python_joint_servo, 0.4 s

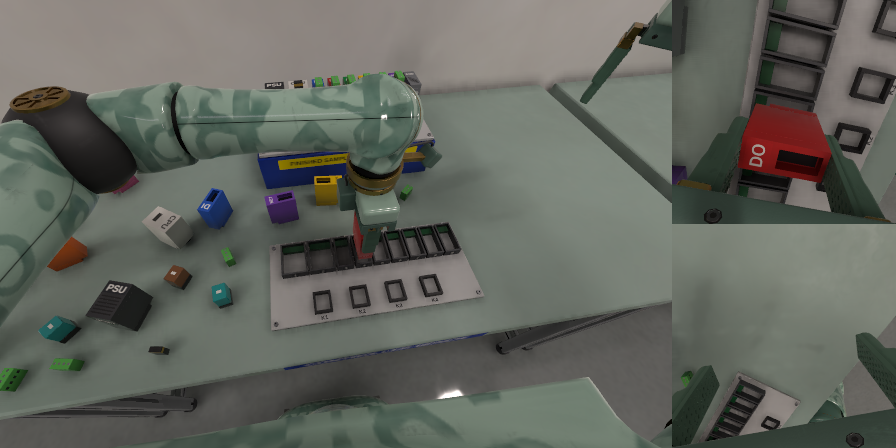R joints 125 73 -97 92 150 -137 116, 452 -469 251, 0 0 -100, -70 -71 0, 110. L joints 96 -2 -91 91 122 -108 39, 401 -86 89, -1 0 -100, -100 -3 1, 56. Torso joints 294. Base. Head -7 55. Camera 156 -9 469, 57 -7 -82, -12 -99 0
right.servo_j([2.173, 1.281, -1.692, 1.603, 2.613, -2.385, 2.017])
right.gripper.move(0.110)
left.servo_j([1.668, -0.032, -1.588, 1.588, 2.122, -1.889, 0.687])
left.gripper.move(0.056)
torso.move(0.294)
base.move(0.000, 0.000, 0.000)
head.move(-0.121, 0.961)

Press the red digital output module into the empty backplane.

right.servo_j([2.172, 1.281, -1.692, 1.603, 2.612, -2.384, 2.017])
left.servo_j([1.656, -0.030, -1.592, 1.589, 2.098, -1.884, 0.675])
left.gripper.move(0.046)
